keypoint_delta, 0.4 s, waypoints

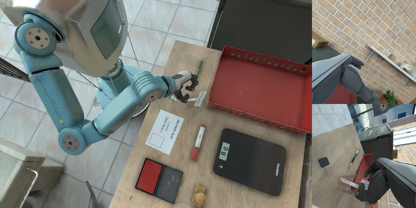R 78 599 246, 50 82 -26, 53 -5 85, 11, tips 17 28 106, 17 66 108, 6 43 74. L 73 267 435, 1 15 -99, -100 5 0, 96, tips 15 12 123, 21 -106 124, 4 -106 125. Camera 679, -8 94 33, 100 9 0

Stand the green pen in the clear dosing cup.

R513480512449531534472521524t500500500i500501500m500500501 L500500500
